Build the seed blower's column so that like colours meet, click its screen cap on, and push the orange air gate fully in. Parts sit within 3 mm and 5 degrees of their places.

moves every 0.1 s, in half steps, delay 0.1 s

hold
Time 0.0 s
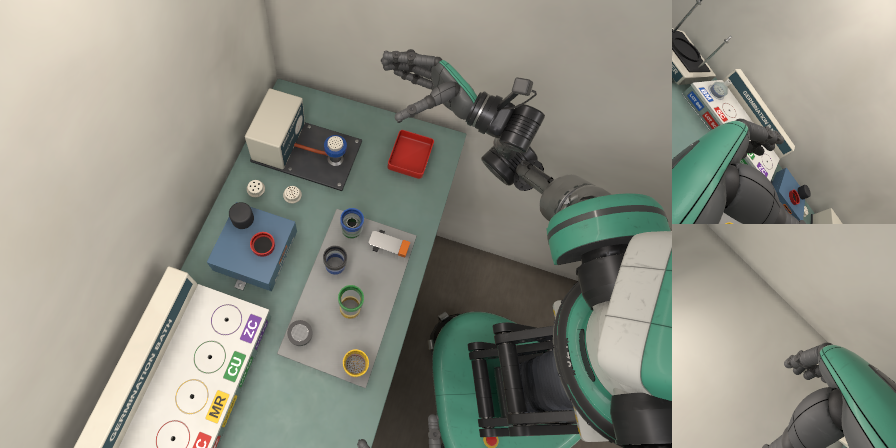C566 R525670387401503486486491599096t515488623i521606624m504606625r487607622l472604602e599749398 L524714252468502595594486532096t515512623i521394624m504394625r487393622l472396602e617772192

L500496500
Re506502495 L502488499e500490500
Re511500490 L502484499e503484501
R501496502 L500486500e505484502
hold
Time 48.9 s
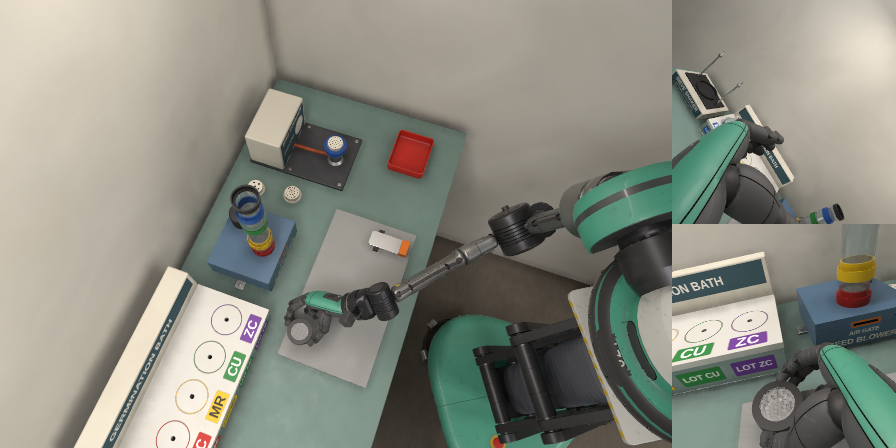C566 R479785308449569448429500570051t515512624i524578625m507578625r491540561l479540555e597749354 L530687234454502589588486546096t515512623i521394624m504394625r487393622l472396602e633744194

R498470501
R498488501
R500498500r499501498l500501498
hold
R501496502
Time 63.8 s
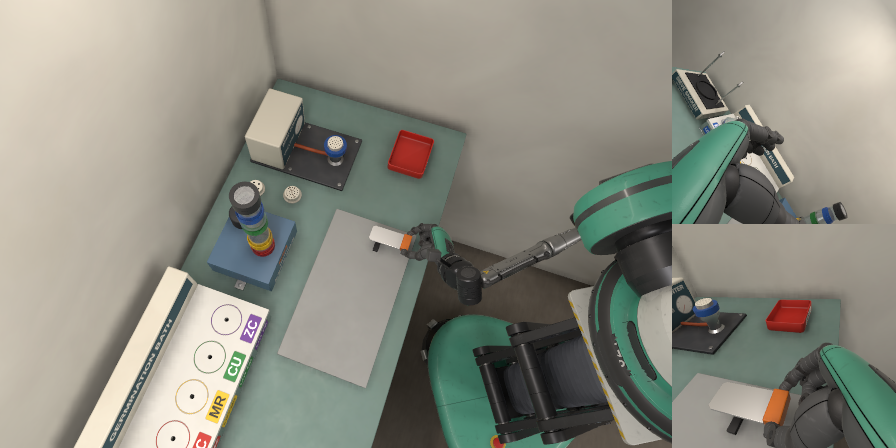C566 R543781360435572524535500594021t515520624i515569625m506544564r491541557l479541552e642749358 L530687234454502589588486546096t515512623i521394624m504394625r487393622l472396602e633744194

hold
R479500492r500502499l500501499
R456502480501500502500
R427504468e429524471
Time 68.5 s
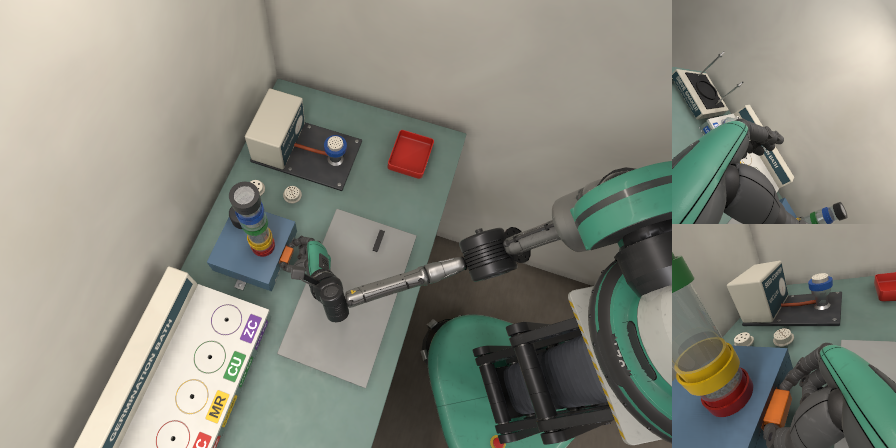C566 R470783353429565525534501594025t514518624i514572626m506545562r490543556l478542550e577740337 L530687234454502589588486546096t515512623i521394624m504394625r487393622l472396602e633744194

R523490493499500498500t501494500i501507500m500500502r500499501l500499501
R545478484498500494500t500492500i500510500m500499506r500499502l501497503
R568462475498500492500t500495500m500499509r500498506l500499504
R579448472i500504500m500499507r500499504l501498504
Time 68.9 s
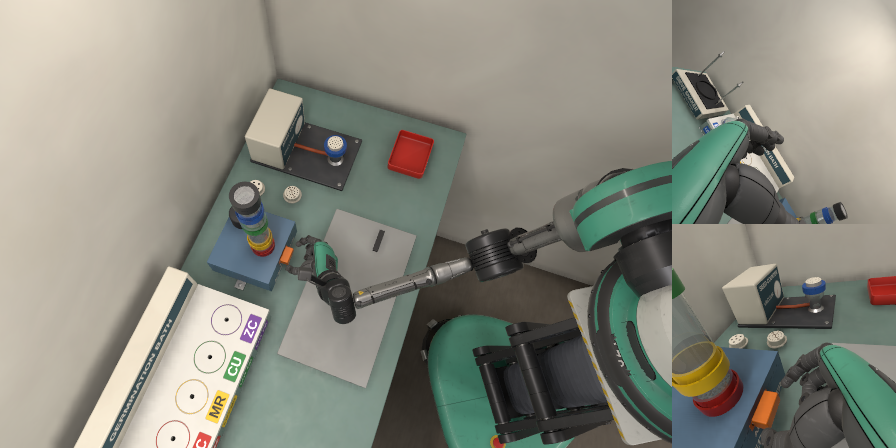C566 R478779350430567525534501594036t515512624i515581626m506544568r490542558l478540553e584745338 L530687234454502589588486546096t515512623i521394624m504394625r487393622l472396602e633744194

R581438471499500498500m500500506r500497504l501499505e561530515
R575436473r500499505l501499504
R560446478l500500503
R542464485m500500501l500500502
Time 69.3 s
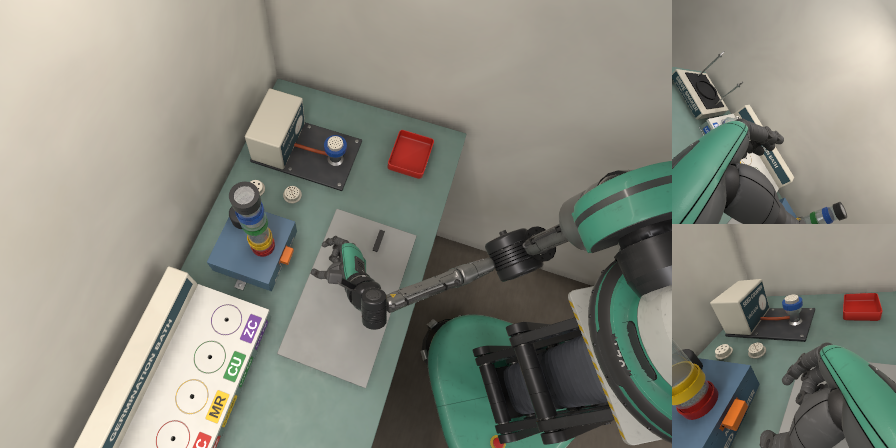C566 R494767345431568524534501594036t515511624i515582626m506544573r490540564l479539558e595750340 L530687234454502589588486546096t515512623i521394624m504394625r487393622l472396602e633744194

R520482492r500500502
Rr500500501
hold
hold
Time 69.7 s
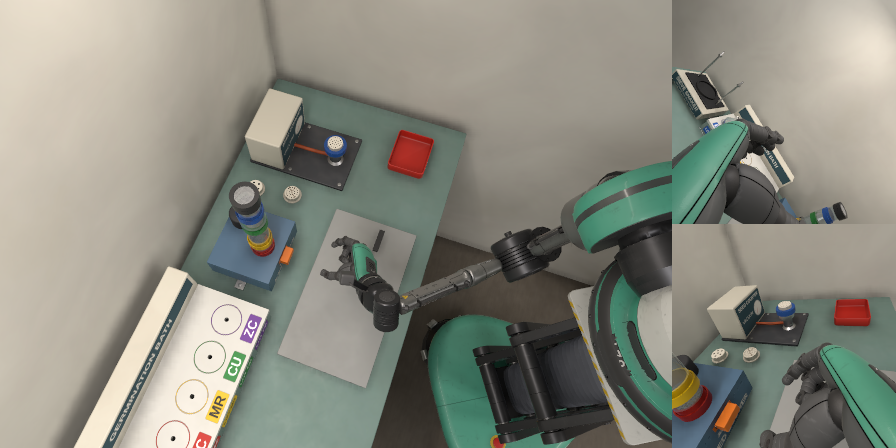C566 R496765344431568524534501594036t515511624i515582626m506543574r490540566l479539559e597751340 L530687234454502589588486546096t515512623i521394624m504394625r487393622l472396602e633744194

hold
hold
hold
hold
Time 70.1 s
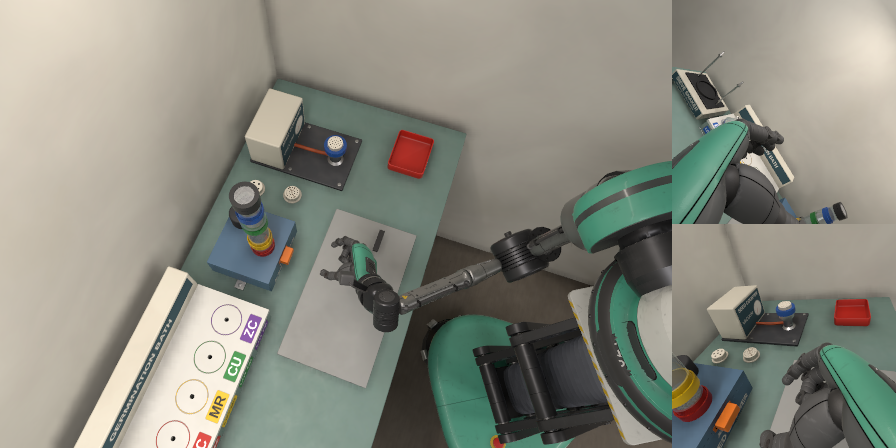C566 R496765344431568524534501594036t515511624i515582626m506543574r490540566l479539559e597751340 L530687234454502589588486546096t515512623i521394624m504394625r487393622l472396602e633744194

hold
hold
hold
hold
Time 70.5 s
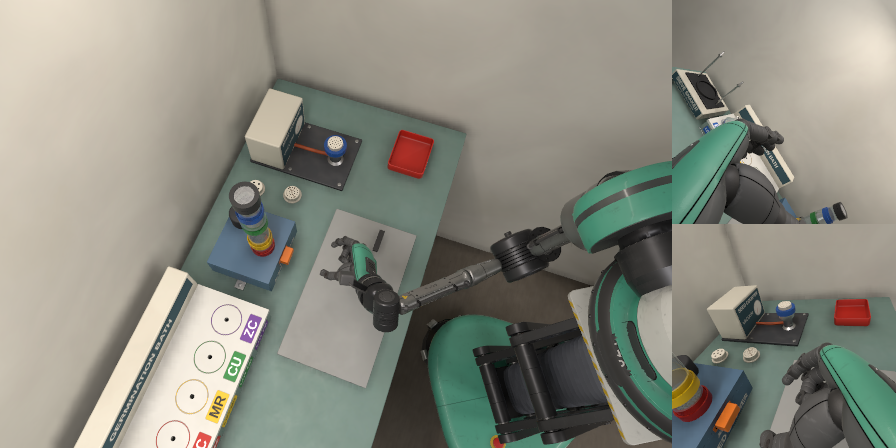C566 R496765344431568524534501594036t515511624i515582626m506543574r490540566l479539559e597751340 L530687234454502589588486546096t515512623i521394624m504394625r487393622l472396602e633744194

done
